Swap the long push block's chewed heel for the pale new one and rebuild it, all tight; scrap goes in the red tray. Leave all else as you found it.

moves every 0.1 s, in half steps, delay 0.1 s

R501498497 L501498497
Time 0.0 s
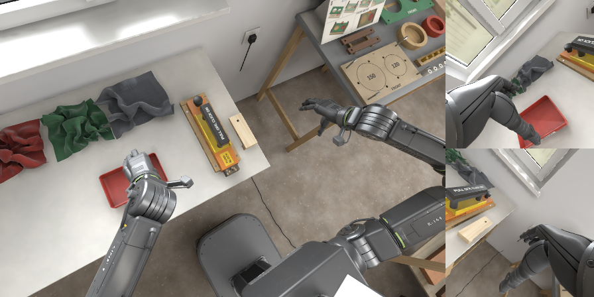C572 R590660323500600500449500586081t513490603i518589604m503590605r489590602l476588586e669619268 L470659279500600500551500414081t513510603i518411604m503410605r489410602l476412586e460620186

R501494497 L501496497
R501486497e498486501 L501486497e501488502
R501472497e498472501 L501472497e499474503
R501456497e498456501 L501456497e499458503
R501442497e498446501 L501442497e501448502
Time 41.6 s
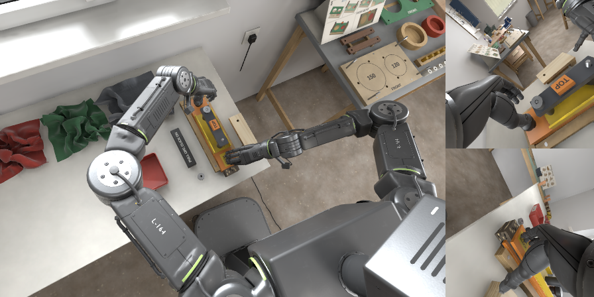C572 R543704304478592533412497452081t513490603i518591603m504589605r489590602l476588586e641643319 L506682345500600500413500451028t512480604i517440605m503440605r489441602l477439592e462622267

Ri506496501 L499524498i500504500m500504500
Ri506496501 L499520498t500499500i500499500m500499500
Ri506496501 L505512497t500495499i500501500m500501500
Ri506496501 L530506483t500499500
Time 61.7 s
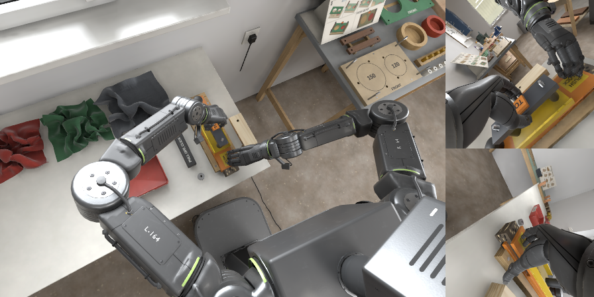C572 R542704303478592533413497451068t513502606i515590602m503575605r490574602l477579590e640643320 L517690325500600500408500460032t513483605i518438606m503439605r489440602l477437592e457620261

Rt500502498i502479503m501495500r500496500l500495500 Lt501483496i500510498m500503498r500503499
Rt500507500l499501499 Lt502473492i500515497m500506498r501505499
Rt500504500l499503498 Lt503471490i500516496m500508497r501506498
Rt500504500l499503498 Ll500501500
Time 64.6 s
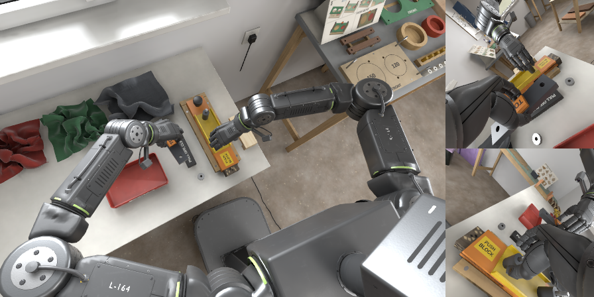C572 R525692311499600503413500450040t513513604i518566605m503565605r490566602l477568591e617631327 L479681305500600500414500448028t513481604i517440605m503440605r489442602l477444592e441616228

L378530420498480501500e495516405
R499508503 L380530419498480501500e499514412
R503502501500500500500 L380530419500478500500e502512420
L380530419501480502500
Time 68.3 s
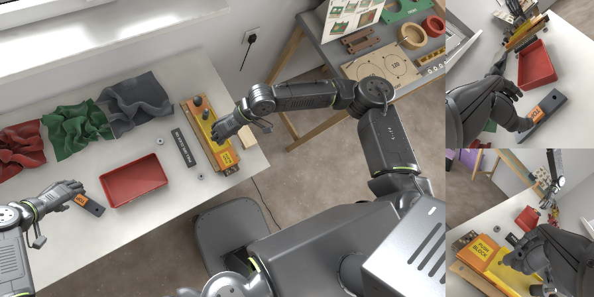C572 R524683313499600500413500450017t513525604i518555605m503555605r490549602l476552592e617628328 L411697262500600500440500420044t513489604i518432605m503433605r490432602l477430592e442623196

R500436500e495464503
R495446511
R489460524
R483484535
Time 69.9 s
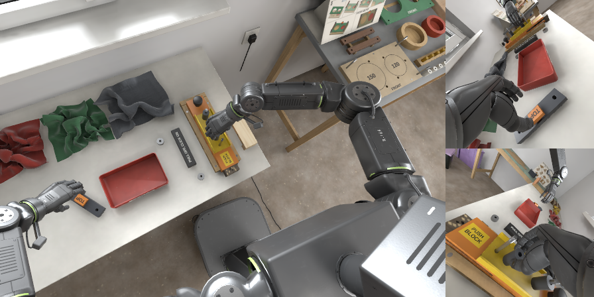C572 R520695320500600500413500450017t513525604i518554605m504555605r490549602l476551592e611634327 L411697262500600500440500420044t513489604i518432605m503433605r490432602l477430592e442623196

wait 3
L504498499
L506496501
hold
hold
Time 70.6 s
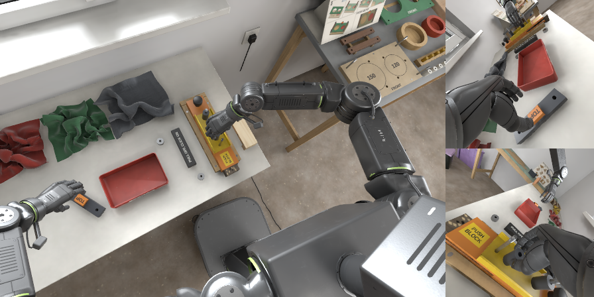C572 R520695320500600500413500450017t513525604i518554605m504554605r490549602l476550592e611634327 L411697262500600500440500420044t513489604i518432605m503433605r490432602l477430592e442623196

hold
Rt501509498
Rt501504499i500498499m500498499
Rt500499500i500501500m500501500
R504498499r500501500l500501500
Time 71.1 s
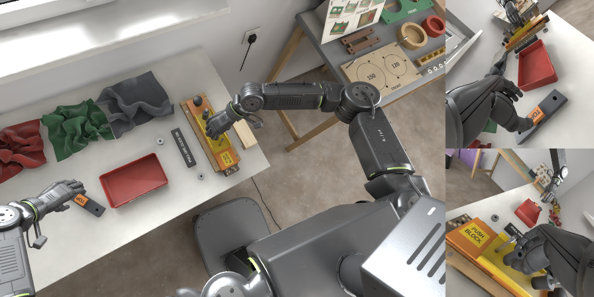C572 R520695320500600500413500450017t513525604i518554605m504554605r490549602l476550592e611634327 L411697262500600500440500420044t513489604i518432605m503433605r490432602l477430592e442623196

Rt500499500i500502500m500502500r500503500l500503500
Rt500498500i500502500m500503500r500504500l500504500
Rt500495500i500505500m500505500r500506500l500506500
Rt500491500i500508500m500507500r500510500l499512501
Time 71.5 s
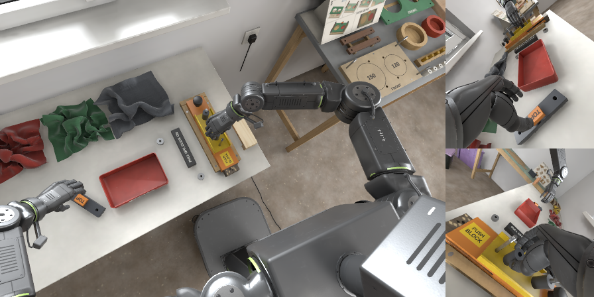C572 R520694320500600500413500450021t513523604i518556605m503557605r490552602l476553592e612634327 L411697262500600500440500420044t513489604i518432605m503433605r490432602l477430592e442623196

Rm500506500r500511500l500512500
Rr500509500
hold
Rl501501500
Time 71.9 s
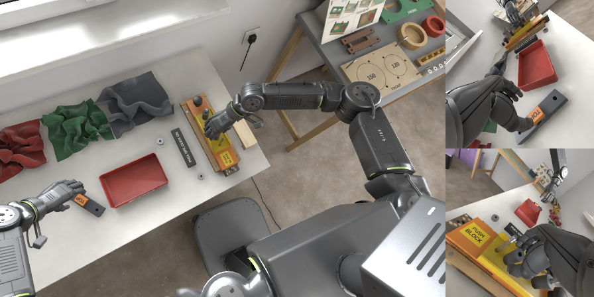C572 R520694320500600500413500450037t513515604i518564605m503564605r490563602l476566592e612634327 L411697262500600500440500420044t513489604i518432605m503433605r490432602l477430592e442623196

hold
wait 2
R502488499
R499476503
R490470521
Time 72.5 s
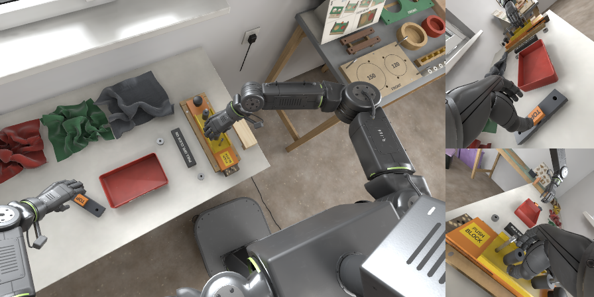C572 R520694320500600500413500450038t513514604i518564605m503564605r490565602l477567592e612634327 L411697262500600500440500420044t513489604i518432605m503433605r490432602l477430592e442623196

R478476543
R465484564
R458492575
R458500578
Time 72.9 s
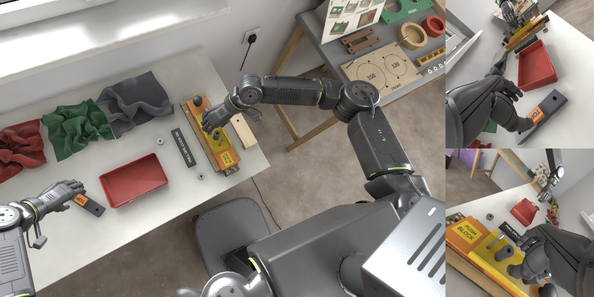C572 R517690325500600500413500450038t513514604i518564605m503564605r490565602l477567592e608633327 L411697262500600500440500420044t513489604i518432605m503433605r490432602l477430592e442623196

R460506574
R470514556e437508484
R483522535
R492520517
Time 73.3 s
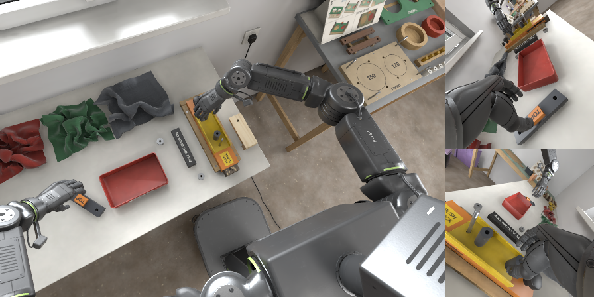C572 R511691337500600499413500450038t513514604i518564605m503564605r490565602l477567592e598635325 L411697262500600500440500420044t513489604i518432605m503433605r490432602l477430592e442623196

R500516507
hold
hold
hold
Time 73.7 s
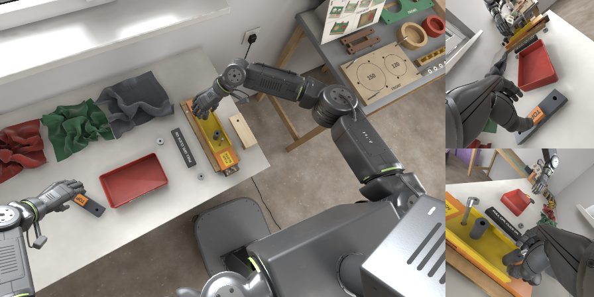C572 R510694339500600500413500450038t513514604i518564605m503564605r490565602l477567592e595636323 L411697262500600500440500420044t513489604i518432605m503433605r490432602l477430592e442622196

hold
Rt500502500i499499500m500499500r500498500l500499500
R502500499t500507500i499494500m500493500r500492500l500493500
Rt500512500i500489500m500488500r500488500l500489500
Rt500511500i500489500m500489500r500492500l500489500
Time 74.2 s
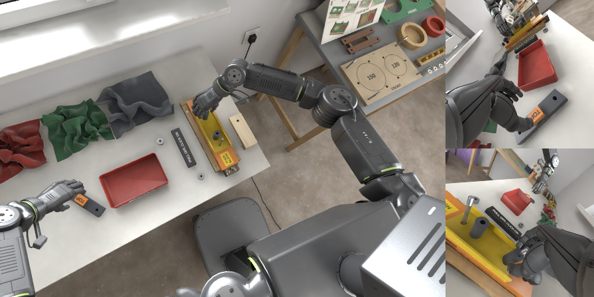C572 R510694340500600500413500450030t513518604i517561605m503560605r490560603l477562592e595636323 L411697262500600500440500420044t513489604i518432605m503433605r490432602l477430592e442622196

Rt500503500i500499500m500499500r500496500l500495500
Rt501507498i500498499m500500499r500497500l500497500
Rt501511497i500496499m500499499
Rt501509497i500495499
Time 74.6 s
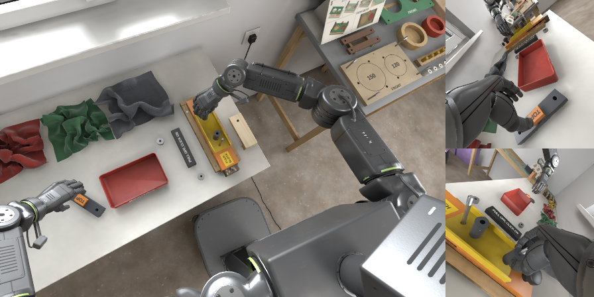C572 R509695340500600500413500450019t513525604i518556605m503555605r490553603l477554592e595637323 L411697262500600500440500420044t513489604i518432605m503433605r490432602l477430592e442622196

Rt500510497i499493498m500496499r500498500l500498500
R501494497 L503498498
R501480497
R503460498
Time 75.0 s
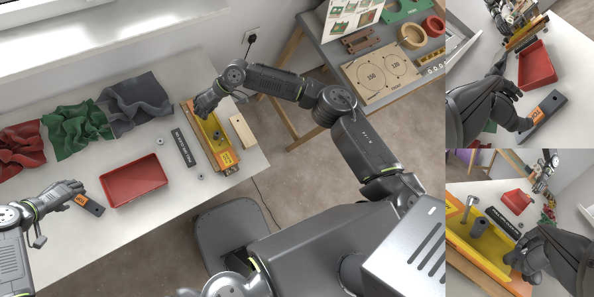C572 R509694340500600500413500450017t513525604i517556605m503554605r490551603l477552592e595637323 L411697262500600500440500420044t513489604i518432605m503433605r490432602l477430592e442622196

R503436498m500498499
R503418498
R502414499
R503420498e501458509
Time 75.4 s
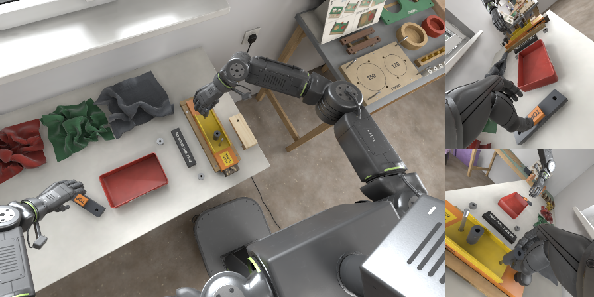C572 R509685339500600500413500450017t513525604i517555605m503554605r490551603l477552592e596633325 L411697262500600500440500420044t513489604i518432605m503433605r490432602l477430592e442622196

R503428498e500458507
R505434497
R510446486
R517462472
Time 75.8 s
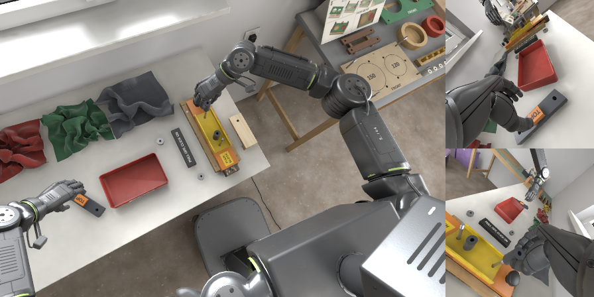C572 R509674339500600500413500450017t512525604i517556605m503554605r490551603l477552592e597626326 L411697262500600500440500420044t513489604i518432605m503433605r490432602l477430592e442622196

R524484460
R526510456
R521548467
R513582480
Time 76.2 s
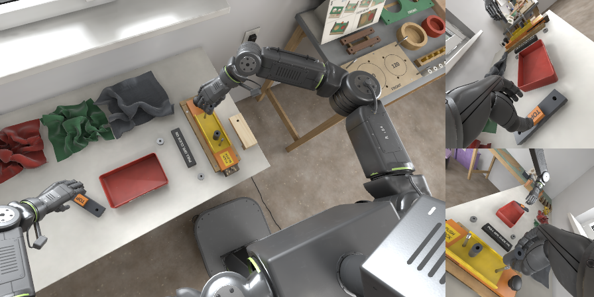C572 R512672334500600500413500450017t512525604i517556605m503554605r490551603l477552592e602624327 L411697262500600500440500420044t513489604i518432605m503433605r490432602l477430592e442622196

R508602490e493550493
R504608495
R503592498
R503570498
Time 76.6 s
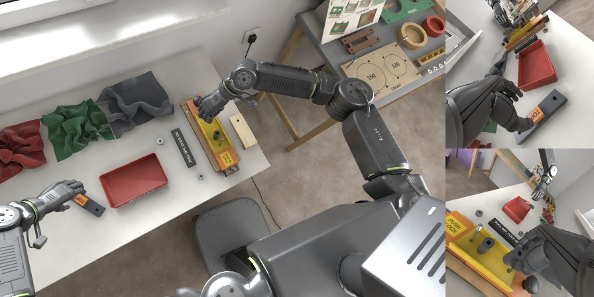C572 R513687332500600500413500450017t512525604i517556605m503554605r490551603l477552592e603631326 L411697262500600500440500420044t513489604i518432605m503433605r490432602l477430592e442622196

R503542498
R503522498
hold
hold
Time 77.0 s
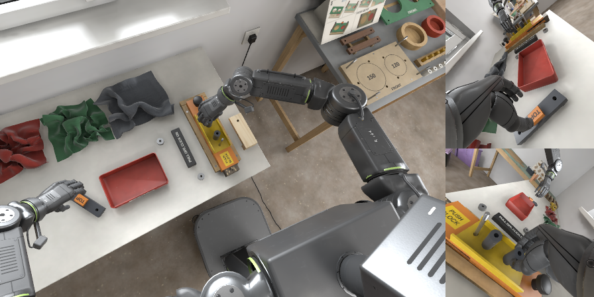C572 R513694332500600500413500450017t512525604i517556605m503554605r490551603l477552592e602636325 L411697262500600500440500420044t513489604i518432605m503433605r490432602l477430592e442622196

hold
hold
Rt500505499i500497500m500499500
Rt501500500i500499500m500499500
Rt500499500i500501500m500501500r500501500l500501500
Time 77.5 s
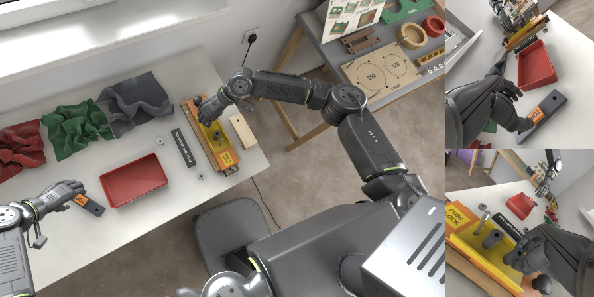C572 R513695332500600500413500450018t512525604i517556605m503555605r490551603l477552592e602636325 L411697262500600500440500420044t513489604i518432605m503433605r490432602l477430592e442622196

Rt500498500i500501500m500502500r500502500l500502500
Rt500498500i500502500m500503500r500503500l500503500
Rt500498500i500503500m500503500r500504500l500504500
Rt500491500i500509500m500509500r500512500l500512500
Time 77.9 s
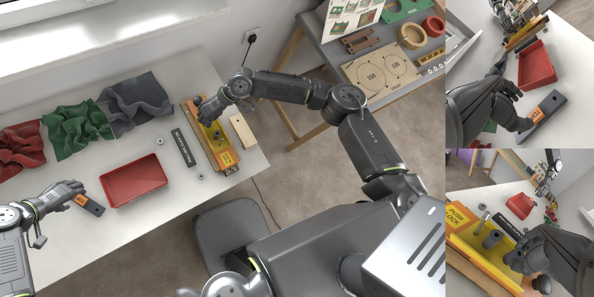C572 R513695332500600500413500450023t513522604i517558605m503557605r490553603l477555592e602636325 L411697262500600500440500420044t513489604i518432605m503433605r490432602l477430592e442622196

Rt500486500i500514500m500513500r500518500l499518500
Rt500482500i500517500m500517500r500516500l500517499
Rt500481500i500518500m500518500r500519499l501514497
Rt500482499i500516499m500517500r500516499l501512496
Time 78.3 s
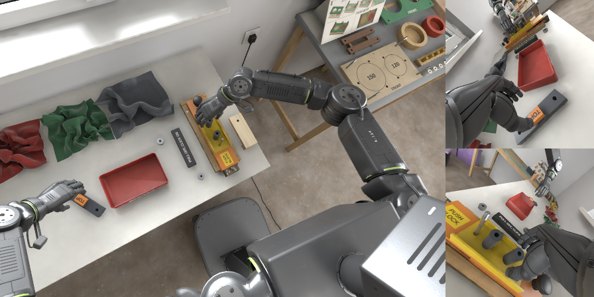C572 R513695332500600500413500450055t512506604i517575606m503573605r489572603l476574592e602636325 L411697262500600500440500420044t513489604i518432605m503433605r490432602l477430592e442622196

Ri500509499r500512499
Rr500507500l500506497
Rt500498500l500504498
hold
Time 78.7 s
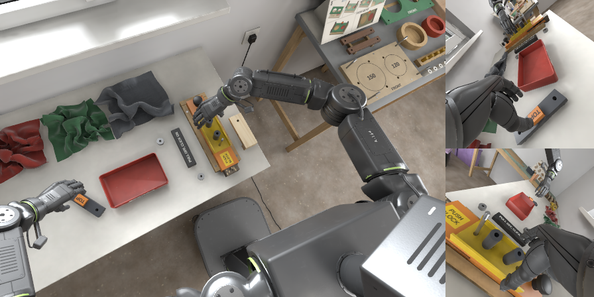C572 R513695332500600500413500450081t512492603i517587605m503587605r489587602l477584588e602636325 L411697262500600500440500420044t513489604i518432605m503433605r490432602l477430592e442622196

hold
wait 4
R505498497
R506500491503500501500
R508500487504498502500
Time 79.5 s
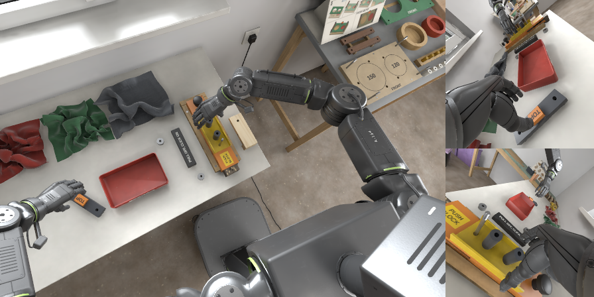C572 R513695332500600500413500450081t512491604i517587605m503587605r489588602l477587586e602636325 L411697262500600500440500420044t513489604i518432605m503433605r490432602l477430592e442622196

R509500485504498502500
R511500483504498502500
R511500483504498502500
R511500483505498504500
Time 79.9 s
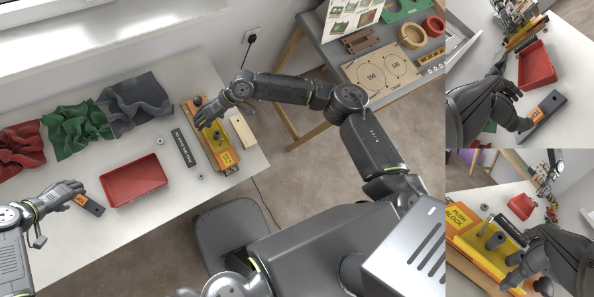C572 R514695330499600502414500449081t512491604i517587605m503587605r489588602l477587586e604636325 L411697262500600500440500420044t513489604i518432605m503433605r490432602l477430592e442622196

R512500485
R511500483505500504500
R511500483505500504500
R511506483505498504500
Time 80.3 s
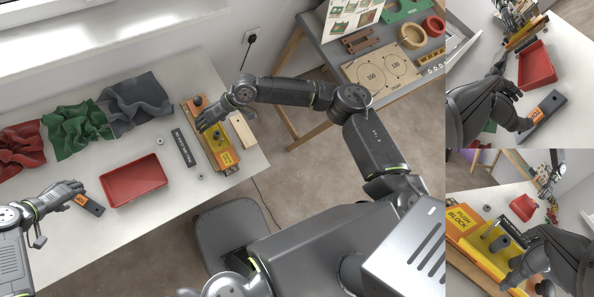C572 R515695328497600504414500449081t512491604i517587605m503587605r489588602l477587586e606636326 L411697262500600500440500420044t513489604i518432605m503433605r490432602l477430592e442622196

R511518483504498502500
R509528485504498502500e502508499
R508534490
R504530495
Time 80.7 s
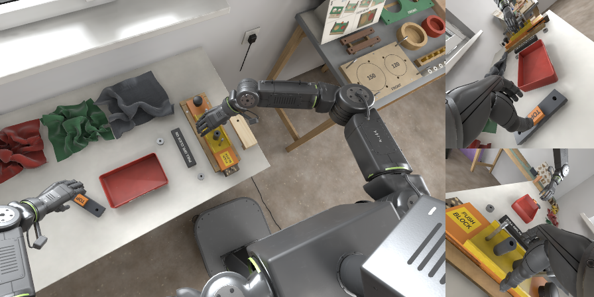C572 R517697326496600507415500448081t512491604i517587605m503587605r489588602l477587586e608637326 L411697262500600500440500420044t513489604i518432605m503433605r490432602l477430592e442622196

R503520498
R502510499
hold
hold
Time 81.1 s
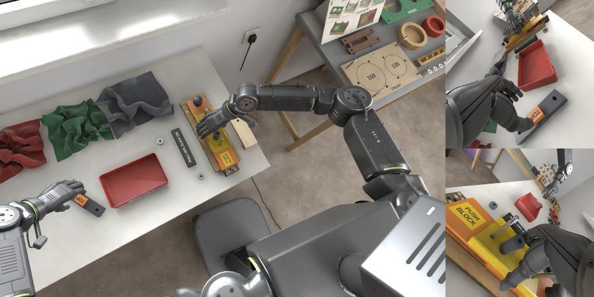C572 R517701326495600508415500448081t512491604i517587605m503587605r489588602l477587586e608638325 L411697262500600500440500420044t513489604i518432605m503433605r490432602l477430592e442623196

R503500498
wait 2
Rt500507501i500493501m501495500r500495500l500496502
hold
Rt500506500m500495500r500495500
